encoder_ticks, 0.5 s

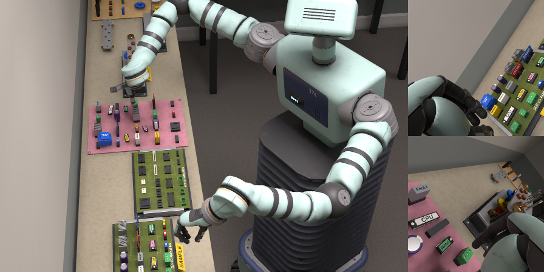R joints 98 92 -110 102 -137 109 -72, 428 -514 875, -1 1 -100, -38 -92 -1, 25, tips 12 13 105, 13 65 105, 6 36 62. L joints 81 41 -25 60 102 -101 10, 682 199 1023, 0 0 -100, -71 70 0, 10, tips 13 -28 105, 18 -51 105, 4 -51 106. Torso joints 194. Base. Camera 1195 930 2160, -44 -59 -67, -80 60 0
3166,3091,798,3212,485,3287,1234,25,12,13,105,13,65,105,6,36,62,2973,2518,1768,2726,3205,902,2163,10,13,-28,105,18,-51,105,4,-51,106,194,0,0,2048

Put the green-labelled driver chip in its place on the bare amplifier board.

3078,3044,812,3077,540,3209,1275,25,12,13,105,12,66,105,6,36,62,2972,2519,1768,2728,3205,903,2164,10,13,-28,105,18,-51,106,4,-51,106,194,0,0,2048
